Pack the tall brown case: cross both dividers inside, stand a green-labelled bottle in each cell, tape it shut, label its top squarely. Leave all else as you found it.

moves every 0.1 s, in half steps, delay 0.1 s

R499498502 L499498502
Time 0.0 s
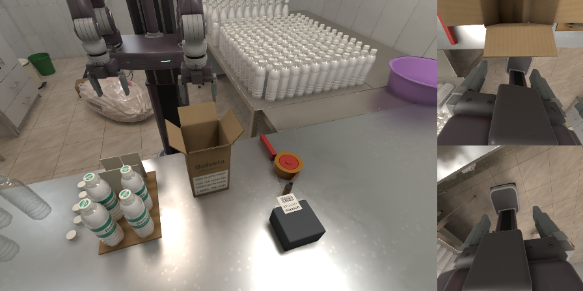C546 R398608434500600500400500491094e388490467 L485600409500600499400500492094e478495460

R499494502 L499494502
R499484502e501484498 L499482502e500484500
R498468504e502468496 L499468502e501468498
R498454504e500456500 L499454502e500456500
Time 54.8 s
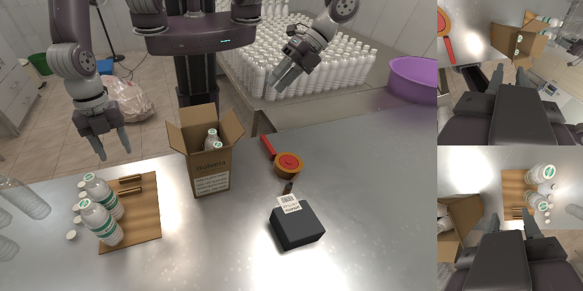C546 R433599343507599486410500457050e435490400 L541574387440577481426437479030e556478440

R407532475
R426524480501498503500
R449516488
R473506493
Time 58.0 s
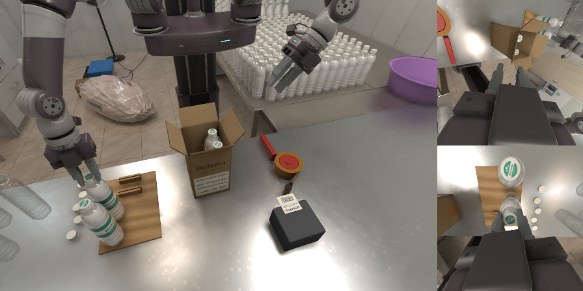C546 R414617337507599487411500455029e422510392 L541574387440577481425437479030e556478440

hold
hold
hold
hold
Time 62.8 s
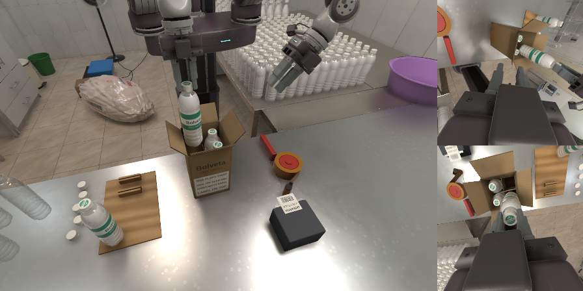C546 R481572378505599486404500470029e456465431 L541574387440577481426437479030e556478440

R495548507
R498540506
R498538504
R498544504
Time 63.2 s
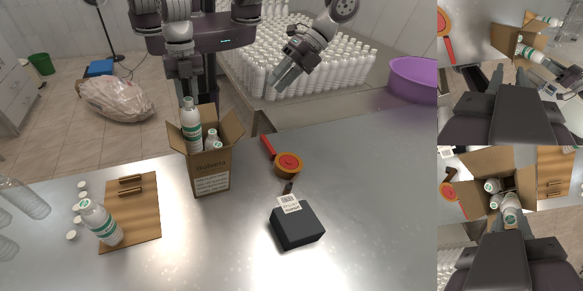C546 R481584378504599486404500471029e459470425 L541574387440577481426437479030e556478440

R499560502
R499578502
R498588504
R498588504
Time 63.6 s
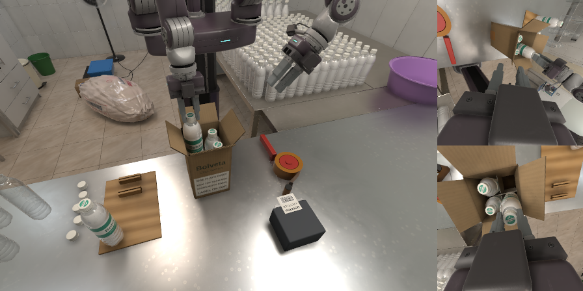C546 R481599378504599486404500471029e463478418 L541574387440577481426437479030e556478440

R498572506
R498552506
R498538504
R498530504502500501510
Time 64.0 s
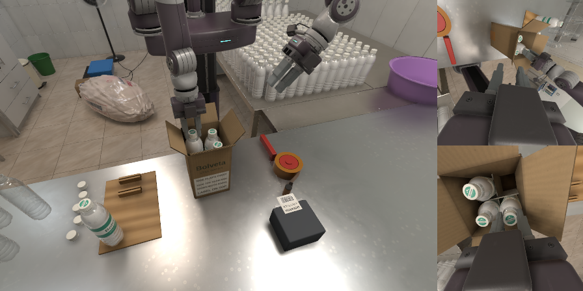C546 R481614378504599486404500471029e467491410 L541574387440577481426437479030e556478440

R498516504500500500508
hold
hold
hold
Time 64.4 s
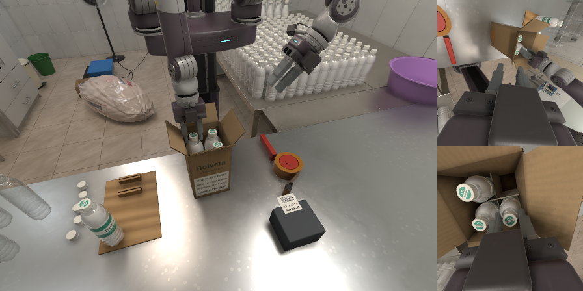C546 R481617379504599486404500471037e467495409 L541574388439577481426437479030e556478440

hold
R498474504
R497446503
R496422500
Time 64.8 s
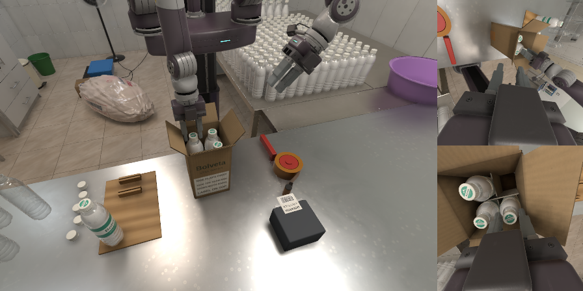C546 R481614379504599486404500471037e467493409 L541574387439577481426437479030e556478440

R491408496500500500513
R480408479
R466420456498500499500
R454450434496500498500
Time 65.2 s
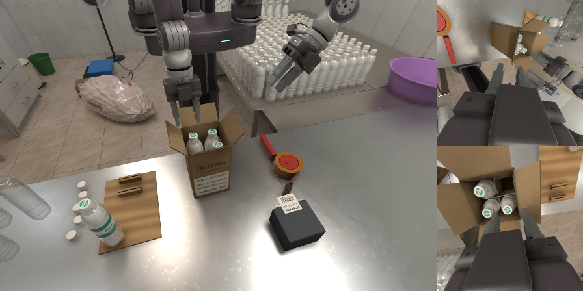C546 R478596375505599486404500470050e462479416 L541574388439577481426437479030e556478440

R445478417496500500500
R441492411494500500500
R441498411494500500500
R438502414492502499500
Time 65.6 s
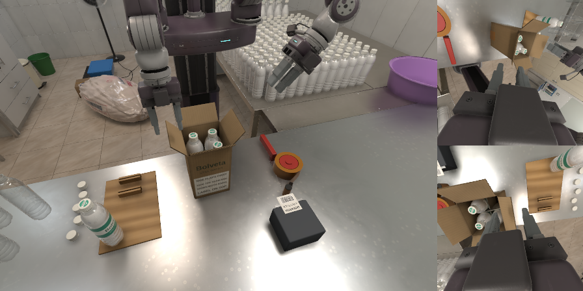C546 R467591357506598482405501470050e454479411 L541574387439577481426437479030e556478440

R433506421
R426512427494500500500
R422520431494500500500
R417526438
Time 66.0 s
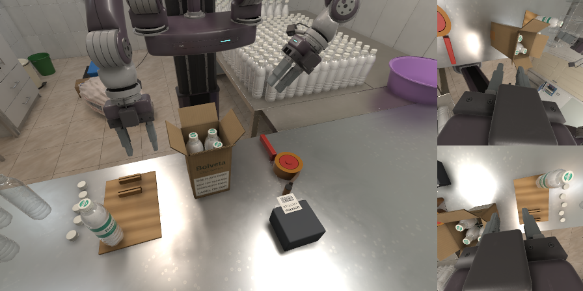C546 R453593340507597479404501471050e446486403 L541574387439577481426437479030e556478440

R415528444496500500500
R414530445
R415530448496502500500
R416530451496502500500
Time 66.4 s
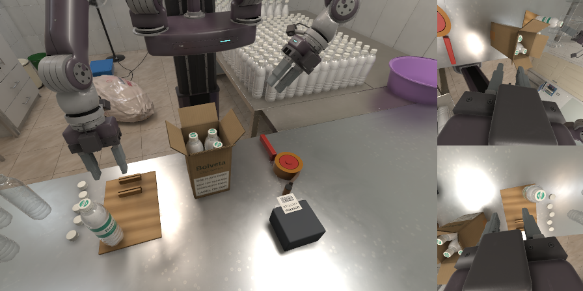C546 R436600327508597477404501471050e436497395 L541574387440577481426437479030e556478440

R422526453
R441522465
R460514477497500501500
R479506489
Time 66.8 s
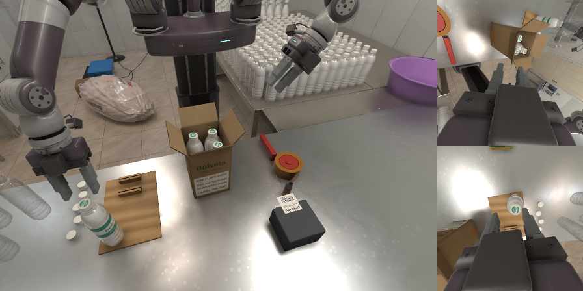C546 R421605318508597476404501471050e427510390 L541574387440577481425437479030e556478440

R493502497
hold
R501498503
hold
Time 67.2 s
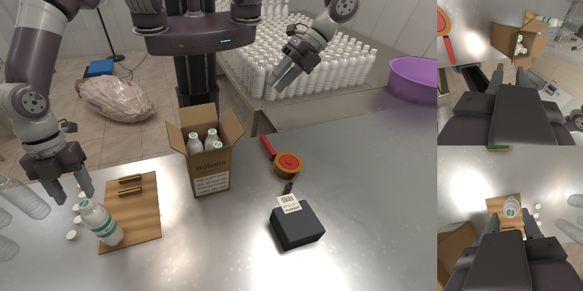C546 R419606316508597475404500471050e426513389 L541574387440577481425437479030e556478440

hold
hold
hold
R502496505
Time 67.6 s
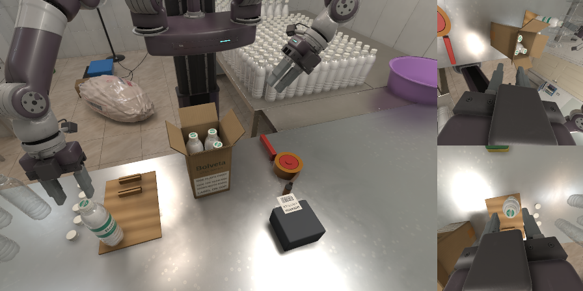C546 R419606316508597475404500471050e426513389 L541574387440577481425437479030e556478440

R504496506
R503498503
hold
hold
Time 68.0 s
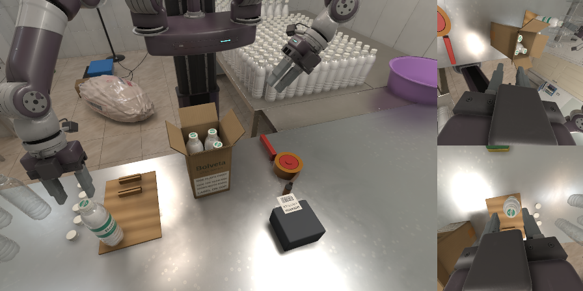C546 R420606316508597475404500471050e426513389 L541574387440577481426437479030e556478440

R501514503
R503530503
R503536503497500501500
R501536503
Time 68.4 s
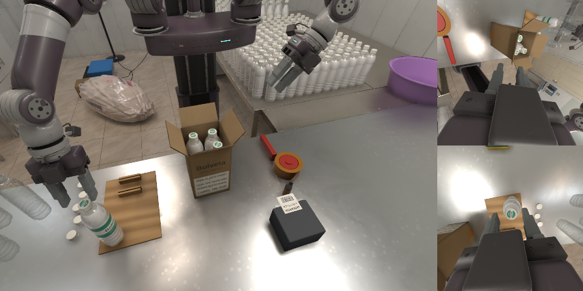C546 R420610316508597475404500471050e426516388 L541574387440577481425437479030e556478440

R501532503
R501526503500500500500
R501514503
hold
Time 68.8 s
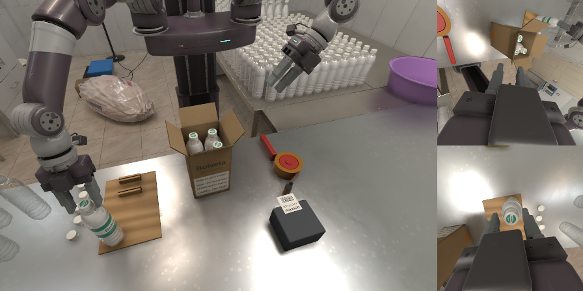C546 R420617316508596475404500471050e426521388 L541574387440577481425437479030e556478440

hold
R500496504500500500460
R500496504500500500460
R501498503500500500460
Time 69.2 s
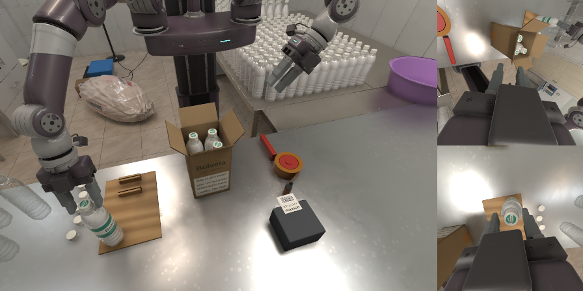C546 R420618316508596475404500471037e426522387 L541574387440577481425437479030e556478440

R501498503500500500471
hold
hold
hold
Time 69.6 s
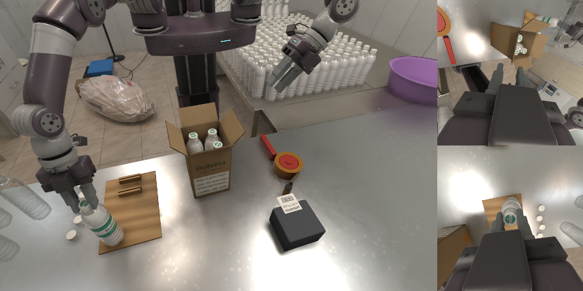C546 R420617316508596475404500471029e426522387 L541574387440577481425437479030e556478440

hold
R503476503
R506452507
R515428511
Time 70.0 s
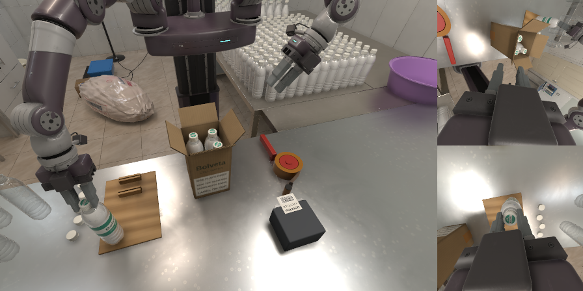C546 R420615317508597475404500471029e426521388 L541574387440577481425437479030e556478440

R526414521
R537404530
R545402533
R547402532
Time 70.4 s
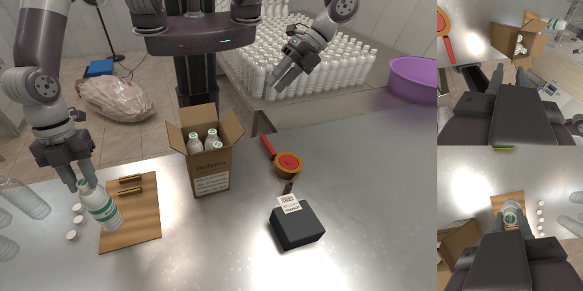C546 R426598321507597475404500471029e429504392 L541574387440577481425437479030e556478440

R545400532
R545400533
R545400533
R547400534
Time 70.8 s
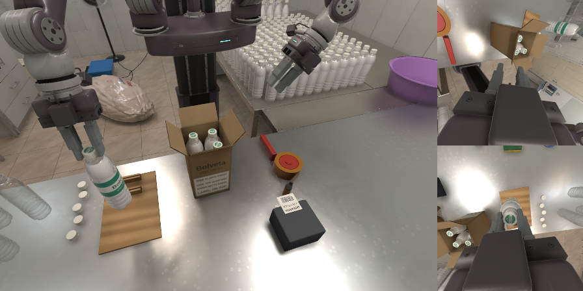C546 R435578328507597475404500471029e435487400 L541574387440577481425437479030e556478440

R547400534
R545400533
R547402532
R552408536
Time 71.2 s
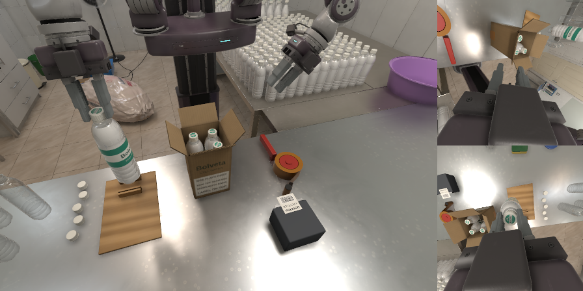C546 R445559335507597475404500471029e440474411 L541574387440577481426437479030e556478440

R561418542
R572440551
R584462558
R589482562
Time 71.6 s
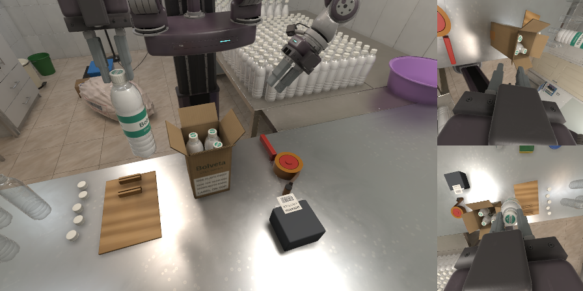C546 R458545344507597475404500471029e445465422 L541574387440577481425437479030e556478440

R591490563
R591494563
R587500562
R572526551
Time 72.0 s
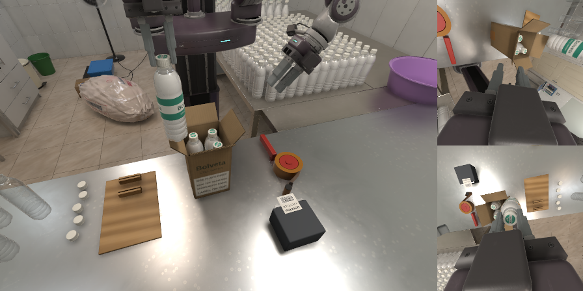C546 R477544357507597475404499471029e451461432 L541574387440577481426437479030e556478440

R552550536
R527554520
R508542507
R499524502
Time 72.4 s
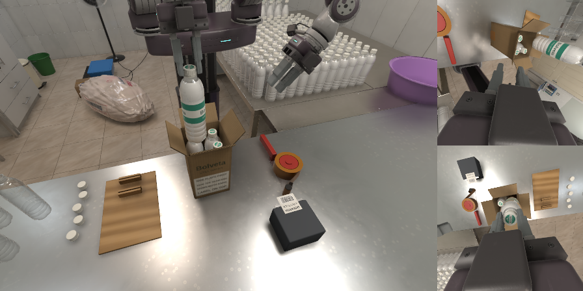C546 R487554364508596475404500471029e455462433 L542574387439577481426437479030e556478440

hold
R498496504
hold
hold
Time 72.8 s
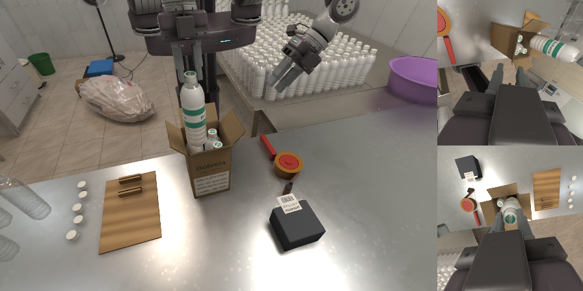C546 R487557364507597475404500471029e456464431 L541574387440577481426437479030e556478440

hold
hold
hold
R497496503
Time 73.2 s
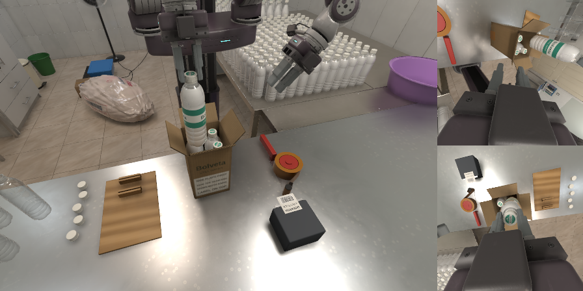C546 R487557364507597475404500471029e456464431 L541574387439577481426437479030e556478440

R495496502
hold
hold
hold
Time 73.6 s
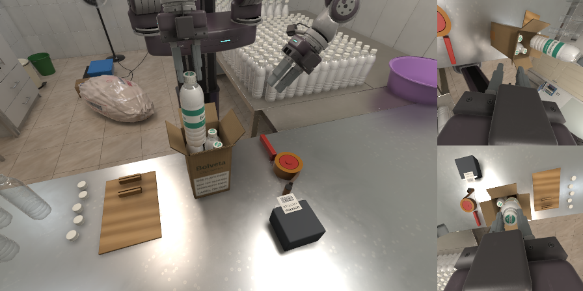C546 R486557363507597475404500471029e456464431 L541574387439577481426437479030e556478440

R499518502
R497542501498500499500
R497566501
R496576500e518528456 Le500502500
